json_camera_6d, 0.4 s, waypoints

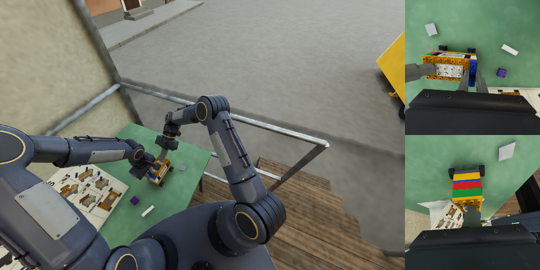R -215 129 767, -30 94 16, 90 34 -26, 0. L -264 195 713, 0 62 78, -42 71 -56, 15. Base. Camera 805, 0 -62 -79
{"right": {"position": [-0.215, 0.129, 0.767], "rotation": [0.298, -0.064, 0.952, 0.905, 0.337, -0.260], "gripper": 0.000}, "left": {"position": [-0.264, 0.195, 0.713], "rotation": [0.905, 0.331, -0.266, -0.425, 0.710, -0.562], "gripper": 0.015}, "base": [0.000, 0.000, 0.000]}

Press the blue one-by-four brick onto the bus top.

{"right": {"position": [-0.215, 0.130, 0.768], "rotation": [0.299, -0.068, 0.952, 0.904, 0.338, -0.260], "gripper": 0.000}, "left": {"position": [-0.264, 0.194, 0.713], "rotation": [0.905, 0.330, -0.267, -0.424, 0.709, -0.564], "gripper": 0.030}, "base": [0.000, 0.000, 0.001]}
